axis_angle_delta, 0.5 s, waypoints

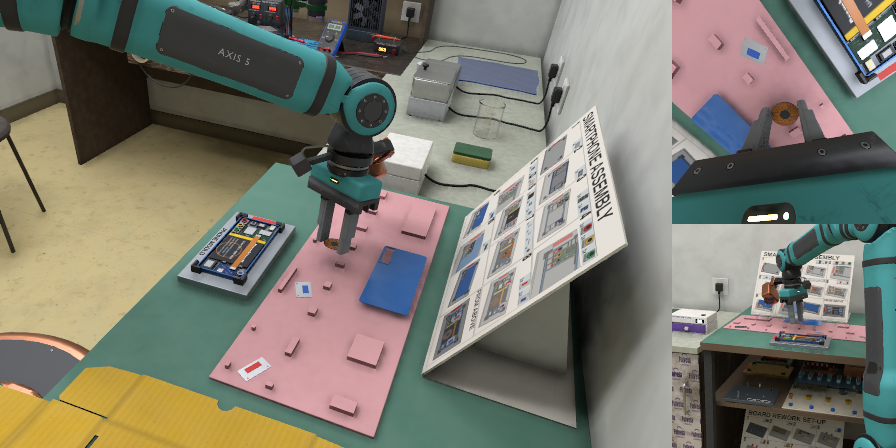R 576 338 47, -4 -16 -99, -88 47 -4, 37. Camera 749 -311 523, -21 81 -55, 95 31 9

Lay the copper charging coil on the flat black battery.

position: -13.2 -4.9 0.1; rotation: 0.11 -0.11 -0.99 50.3; gripper: 3.5
